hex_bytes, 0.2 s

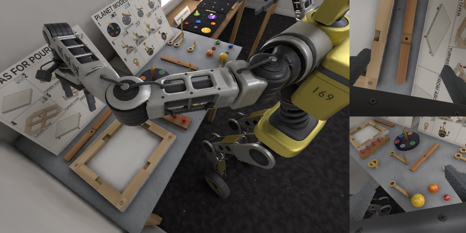R 310 341 785, -82 46 -34, -38 1 93, 110. L -338 441 358, -15 95 -26, -85 1 53, 110. Base. Camera 604, -2 84 54, 100 2 0

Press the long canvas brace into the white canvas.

8008008008008008000008827F281E80385C75A000800800800
